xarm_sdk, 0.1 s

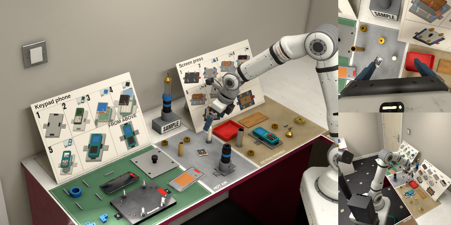R 497 -279 109, 25 -17 -95, -54 -84 0, 110. Base. Camera 657 1407 1223, 1 -84 -54, -100 -3 3
arm.set_servo_cartesian([497.5, -278.7, 109.0, 179.8, -17.6, -32.4])
arm.set_gripper_position(850)
base.move(0.0, 0.0, 0.0)

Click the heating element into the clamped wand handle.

arm.set_servo_cartesian([497.7, -278.7, 108.4, 179.8, -17.6, -32.5])
arm.set_gripper_position(541)
base.move(0.1, 0.0, 0.0)
